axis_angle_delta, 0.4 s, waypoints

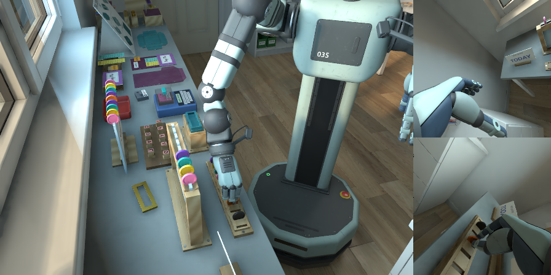R 580 -163 782, 5 3 -100, 81 58 5, 0, tips 13 33 105, 14 46 106, 6 37 62, -8 34 55. L 545 137 1072, 0 0 -100, -100 0 0, 81, tips 13 10 103, 18 -89 104, 3 -89 105, -11 -90 102. Base. Camera 1090 1 1395, -72 -33 -62, -39 92 -3

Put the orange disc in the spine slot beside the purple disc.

right position: 0.0 -0.2 3.2; thumb: 0.1 1.0 -0.3; index: 0.2 -0.9 -0.3; middle: 0.0 0.0 -0.4; ring: 0.0 0.0 -0.3
left position: 0.0 0.0 0.0
base: 0.0 0.0 0.0
